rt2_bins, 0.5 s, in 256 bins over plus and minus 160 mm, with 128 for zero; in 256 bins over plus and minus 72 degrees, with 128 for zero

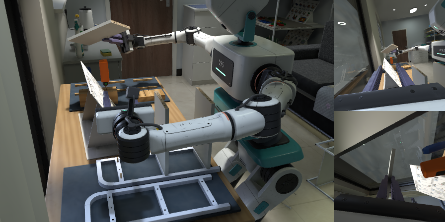R 557 -494 345, 73 63 27, -11 51 -86, 12. L 551 272 351, 5 -100 0, -100 -5 0, 50. Base. Camera 588 1061 675, -19 -88 -43, -98 21 0

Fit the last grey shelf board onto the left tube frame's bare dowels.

0 112 238 143 129 147 160 255 128 128 128 128 128 128 156 128 128 128
